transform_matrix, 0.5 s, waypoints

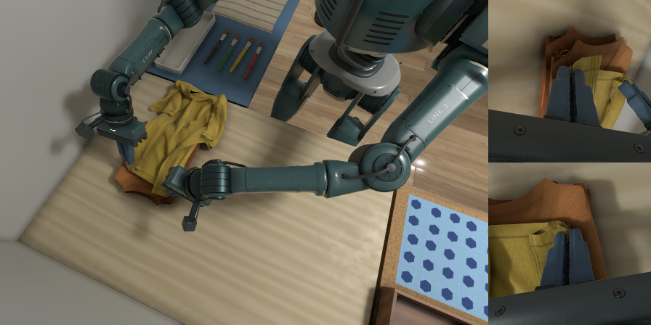R 645 -259 61, 41 23 -88, 38 -92 -7, 3. L 624 -102 65, 34 -55 -77, 26 -73 63, 3. Base. Camera 631 146 684, -29 -25 -93, -68 74 1
right matrix: 0.830 0.379 0.410 0.645 0.306 -0.923 0.233 -0.259 0.466 -0.068 -0.882 0.061; gripper: 0.003
left matrix: 0.905 0.258 0.338 0.624 0.412 -0.730 -0.546 -0.102 0.106 0.633 -0.766 0.065; gripper: 0.003
base: 0.000 0.000 0.000

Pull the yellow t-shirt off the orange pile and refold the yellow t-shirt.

right matrix: 0.844 0.374 0.384 0.651 0.269 -0.915 0.301 -0.260 0.464 -0.151 -0.873 0.074; gripper: 0.000
left matrix: 0.905 0.258 0.338 0.624 0.412 -0.729 -0.547 -0.102 0.105 0.634 -0.766 0.065; gripper: 0.000
